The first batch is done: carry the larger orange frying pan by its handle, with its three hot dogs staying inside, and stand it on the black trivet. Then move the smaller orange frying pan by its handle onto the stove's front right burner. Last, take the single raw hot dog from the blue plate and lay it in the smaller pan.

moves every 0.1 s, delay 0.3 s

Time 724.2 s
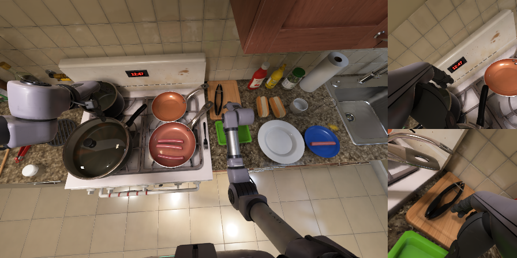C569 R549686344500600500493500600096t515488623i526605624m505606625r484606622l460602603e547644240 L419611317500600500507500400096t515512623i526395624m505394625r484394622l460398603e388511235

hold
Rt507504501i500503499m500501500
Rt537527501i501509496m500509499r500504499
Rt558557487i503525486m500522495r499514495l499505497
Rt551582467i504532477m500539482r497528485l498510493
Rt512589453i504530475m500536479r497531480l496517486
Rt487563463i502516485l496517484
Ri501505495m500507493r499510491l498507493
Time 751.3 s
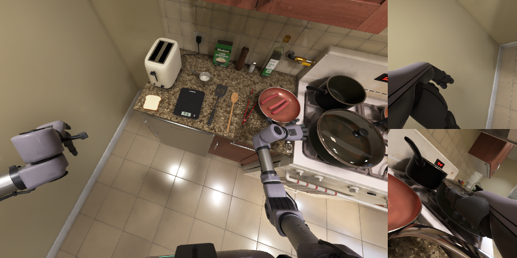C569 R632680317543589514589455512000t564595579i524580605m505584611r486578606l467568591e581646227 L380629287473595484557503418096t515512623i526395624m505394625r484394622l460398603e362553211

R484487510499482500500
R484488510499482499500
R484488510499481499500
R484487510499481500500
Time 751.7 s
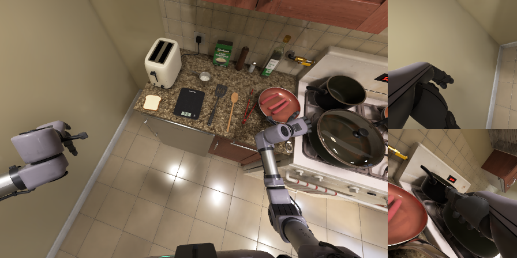C569 R626669321539589521583455533000t564595579i524580605m505584611r486578606l467568591e583646222 L380629287473595484557503418096t515512623i526395624m505394625r484394622l460398603e362552211

R485487510499481500500
R484487511499481500500
R484488510498481500500
R484487510498481500500
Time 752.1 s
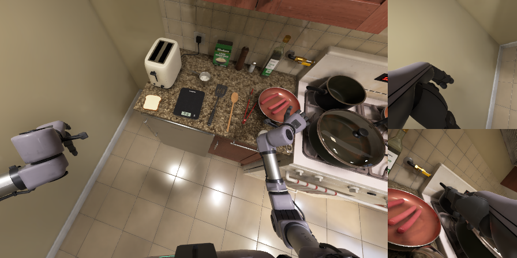C569 R620664326534589530571455555000t564595579i524580605m505584611r486578606l467568591e585646217 L380629287473595484557503418096t515512623i526395624m505394625r484394622l460398603e362552211

R484487511499481500500
R484487511499481500500
R484487511499481500500
R485487511499481501500
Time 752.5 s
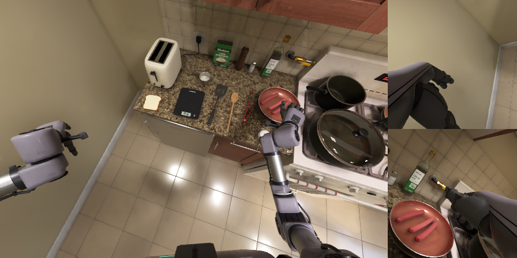C569 R612659330525590535553457573000t564595579i524580605m505584611r486578606l467568591e588645216 L380629287473595484557503418096t515512623i526395624m505394625r484394622l460398603e362552211

R485487510499482501500
R484486511499481500500
R485487511498481500500
R485488511498481500500
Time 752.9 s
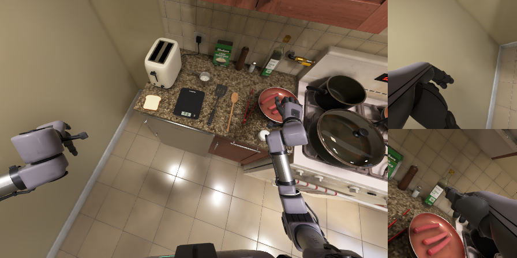C569 R605653335514591539528458586000t564595579i524580605m505584611r486578606l467568591e594643217 L380629287473595484557503418096t515512623i526395624m505394625r484394622l460398603e362552211

R485487511498482500500
R484487511499482500500
R485487511499482500500
R488489509499484501500
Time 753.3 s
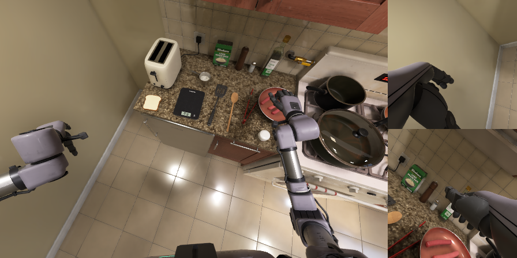C569 R598648339505592540507460591000t564595579i524580605m505584611r486578606l467568591e599640220 L380629287473595484557503418096t515512623i526395624m505394625r484394622l460398603e362552211

R490491508498487501500
R493494506499490500500
R495496504
hold
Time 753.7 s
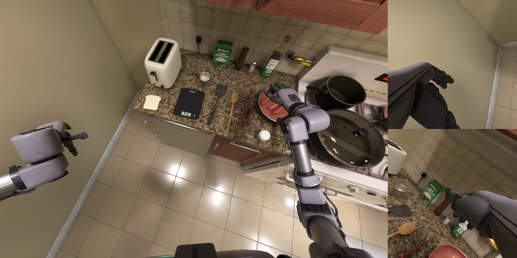C569 R592643343496592538484462591000t564595579i524580605m505584611r486578606l467568591e604636226 L380629287473595484557503418096t515512623i526395624m505394625r484394622l460398603e362552211

hold
hold
hold
hold
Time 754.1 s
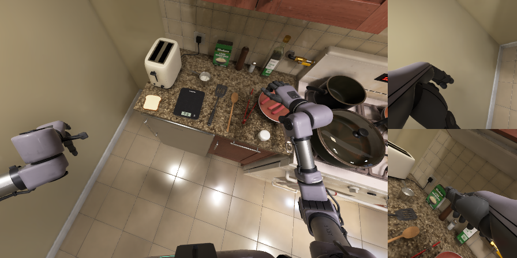C569 R590642345493592537478462590000t564595579i524580605m505584611r486578606l467568591e605635229 L380629287473595484557503418096t515512623i526395624m505394625r484394622l460398603e362552211

R500501499
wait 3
B500499500
B500496500
B500490499
B500482498
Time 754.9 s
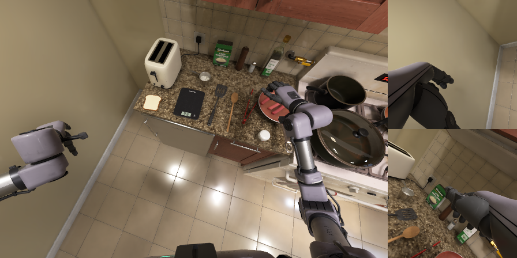C569 R590642344493592537478462590000t564595579i524580605m505584611r486578606l467568591e605635228 L380629287473595484557503418096t515512623i526395624m505394625r484394622l460398603e362552211

R501500500 B499473498
B499465498
B499459497
B500452496
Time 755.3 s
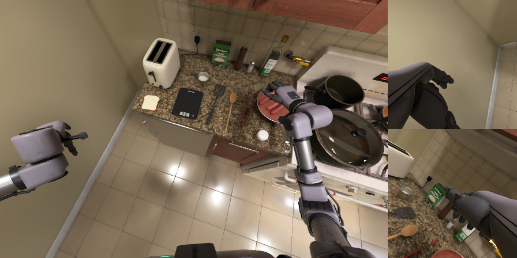C569 R590643344493592537478462590000t564595579i524580605m505584611r486578606l467568591e605635228 L380629287473595484557503418096t515512623i526395624m505394625r484394622l460398603e363553211

B499447495
B499441495
B499437495
B499432495
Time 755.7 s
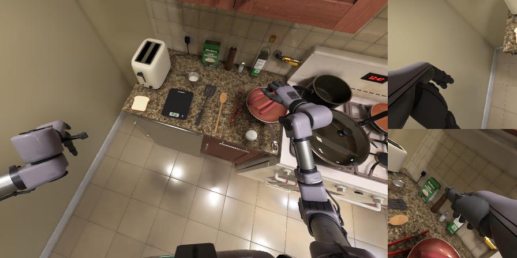C569 R590643344493592537478462590000t564595579i524580605m505584611r486578606l467568591e605635228 L380629287473595484557503418096t515512623i526395624m505394625r484394622l460398603e362553211

B499430495
B499428494
B499426494
B498424494
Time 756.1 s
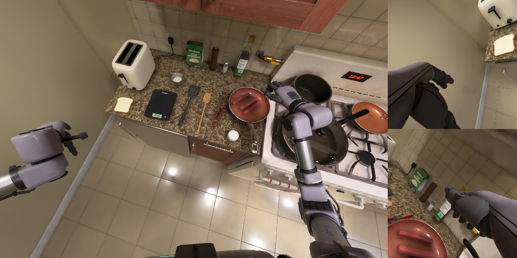C569 R590642344493592538478462590000t564595579i524580605m505584611r486578606l467568591e605635228 L381629287473595484557503418096t515512623i526395624m505394625r484394622l460398603e362553211

B498423494
B499425494
B499429494
B499430495
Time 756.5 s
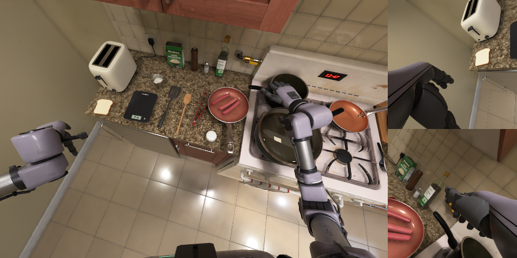C569 R590643344493592537478462590000t564595579i524580605m505584611r486578606l467568591e605635228 L380629287473595484557503418096t515512623i526395624m505394625r484394622l460398603e363552211

B499435495
B499438495
B499444495
B499448496
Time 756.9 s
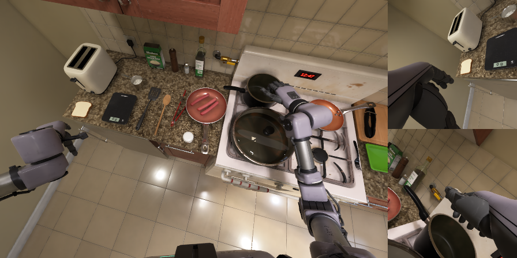C569 R590642344493592537478462590000t564595579i524580605m505584611r486578606l467568591e605635228 L381629287473595484557503418096t515512623i526395624m505394625r484394622l460398603e362552211

B499454497
B499461497
B500469497
B500476498
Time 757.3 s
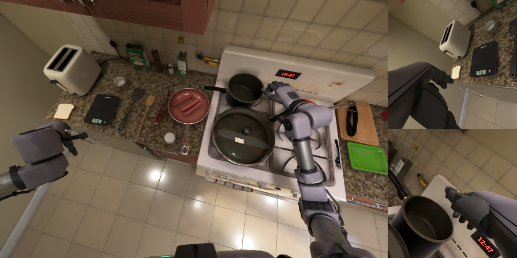C569 R590642344493592537478462590000t564595579i524580605m505584611r486578606l467568591e605635228 L381629287473595484557503418096t515512623i526395624m505394625r484394622l460398603e362552211

B500484499
B500492500
B499495499
B499491499
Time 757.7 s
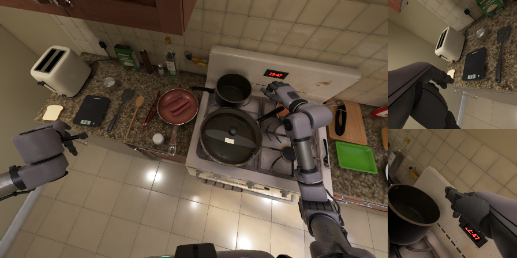C569 R590642344493592537478462590000t564595579i524580605m505584611r486578606l467568591e605635228 L381629287473595484557503418096t515512623i526395624m505394625r484394622l460398603e362552211

B498481498
B496470498
B495460497
B494452497
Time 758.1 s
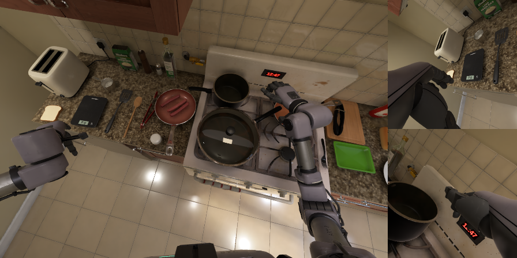C569 R590643344493592537479462590000t564595579i524580605m505584611r486578606l467568591e605635228 L380629287472595484557503418096t515512623i526395624m505394625r484394622l460398603e363552211

B493445496
B492438495
B492435495
B491431495
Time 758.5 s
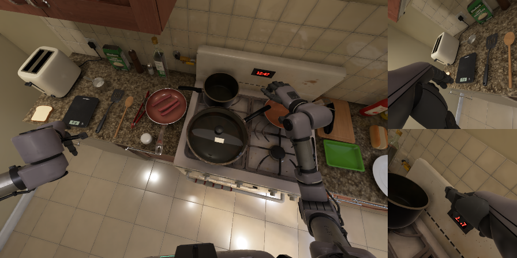C569 R590643344493592537478462590000t564595579i524580605m505584611r486578606l467568591e605635228 L380629287473595484557503418096t515512623i526395624m505394625r484394622l460398603e363553211

B491430495
B491429494
B491429494
B491431495
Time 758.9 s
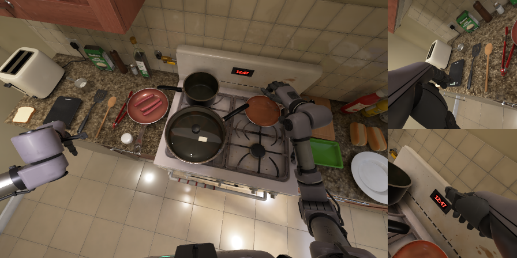C569 R590642344493592538478462590000t564595579i524580605m505584611r486578606l467568591e605635228 L380629287473595484557503418096t515512623i526395624m505394625r484394622l460398603e362553211

B492434495
B493439495
B493446496
B494453497
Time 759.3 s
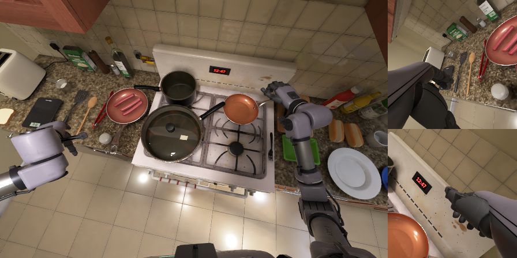C569 R590643344493592537478462590000t564595579i524580605m505584611r486578606l467568591e605635228 L380629287473595484557503418096t515512623i526395624m505394625r484394622l460398603e362552211

B495462497
B497472497
B498481498
B499491499
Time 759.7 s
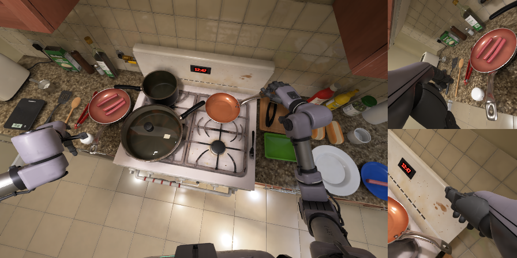C569 R590642344493592537478462590000t564595579i524580605m505584611r486578606l467568591e605635228 L381629287473595484557503418096t515512623i526395624m505394625r484394622l460398603e362552211

hold
hold
hold
hold
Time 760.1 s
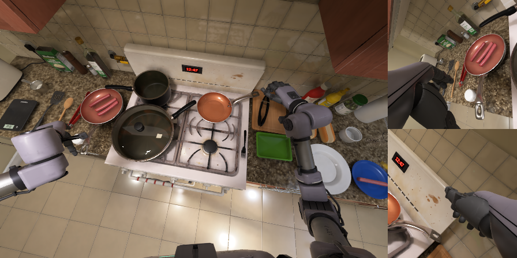C569 R590642344493592537478462590000t564595579i524580605m505584611r486578606l467568591e605635228 L381629287473595484557503418096t515512623i526395624m505394625r484394622l460398603e362552211

R496506506500498500500
R492512513500497500500
R487518520500495500500
R484522524500494500500
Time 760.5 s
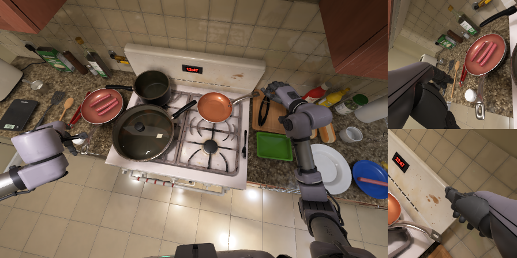C569 R590643344493592537478462590000t564595579i524580605m505584611r486578606l467568591e605635228 L380629287473595484557503418096t515512623i526395624m505394625r484394622l460398603e362552211

R481527528500493500500
R479529531500492500500
R478530533500492500500
R478530533500492500500
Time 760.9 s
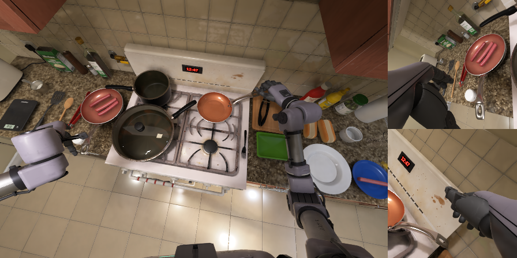C569 R585649351491593537472462588000t564595579i524580605m505584611r486578606l467568591e596638235 L380629287473595484557503418096t515512623i526395624m505394625r484394622l460398603e362552211

R480527529500492500500
R484524526500493500500
R487519521500495500500
R489514516500496500500
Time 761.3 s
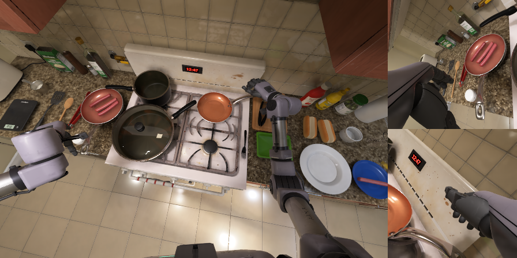C569 R576662365486593535462462585000t564595579i524580605m505584611r486578606l467568591e583637249 L380629287472595484557503418096t515512623i526395624m505394625r484394622l460398603e362552211

R494508509
hold
hold
hold
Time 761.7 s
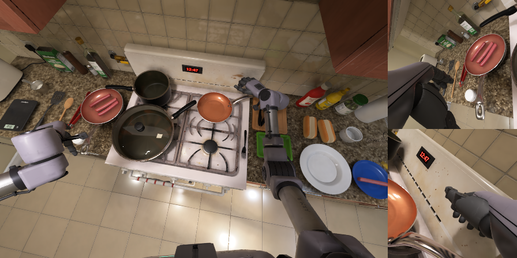C569 R569671374483593533455463581000t564595579i524580605m505584611r486578606l467568591e576632261 L380629287472595484557503418096t515512623i526395624m505394625r484394622l460398603e362552211

R500512500i500495498m500494498r500495497l501496498
R501524499i500494496m500493495r500493495l501495496
R500532498t499501500i500494496m500493495
R501531499t498502500i500495497m500494497r500495497l501496497
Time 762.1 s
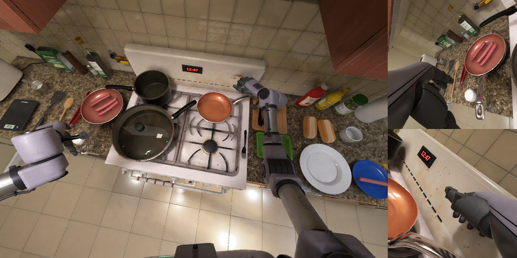C569 R569671375483593533455462581000t564595579i524580605m505584611r486578606l467568591e576632261 L380629287473595484557503418096t515512623i526395624m505394625r484394622l460398603e362552211

R501528498t501500500i500498500m500498500r500498500l500498500
R502523496t501500500m500499501
R502517491
R502509489
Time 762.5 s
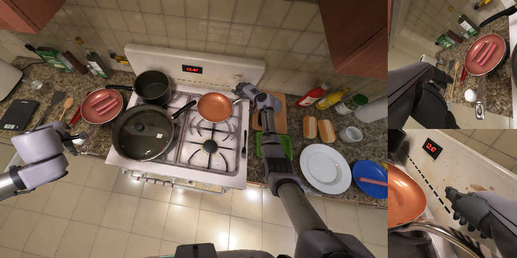C569 R569682374483593533455463581000t563596579i524573601m505576606r487571601l468563587e575631262 L380629287473595484557503418096t515512623i526395624m505394625r484394622l460398603e362552211

R502504492
R501501497
hold
hold
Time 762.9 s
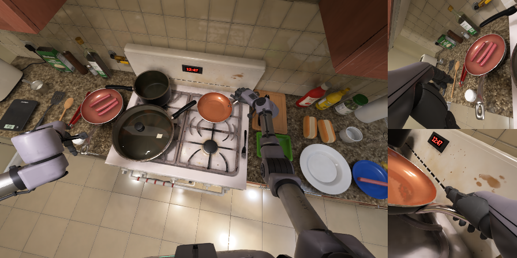C569 R570689371483593533455463581000t564596579i523573601m505575607r487570602l468562588e576632260 L380629287473595484557503418096t515512623i526395624m505394625r484394622l460398603e362552211

hold
hold
R500500501
R499500501
